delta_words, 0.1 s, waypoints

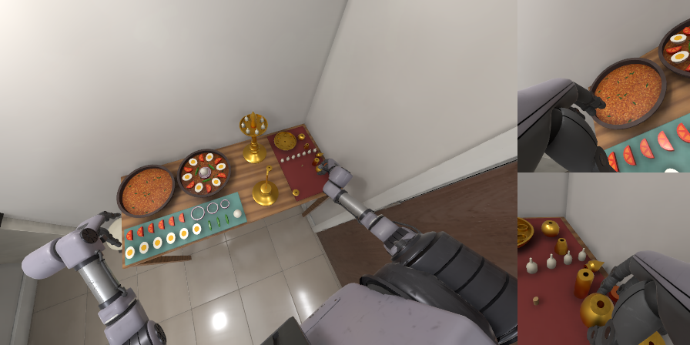R 342 854 420, -27 95 14, 54 2 84, 22, tips 14 22 124, 23 73 125, 5 45 63, -12 43 56, -28 40 51. L -538 681 82, 7 100 -4, 47 -7 -88, 96, tips 15 12 123, 26 -105 124, 5 -106 125, -16 -106 122, -40 -102 103. Base. Camera 1744, 0 90 43, 100 0 0

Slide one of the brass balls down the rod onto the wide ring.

R left 70 up 90 near 30 tipaway 0 close 16t506530491i497471490m500500500r500500500l500500500 L up 1 near 1 tipaway 0t500500500 B500500500
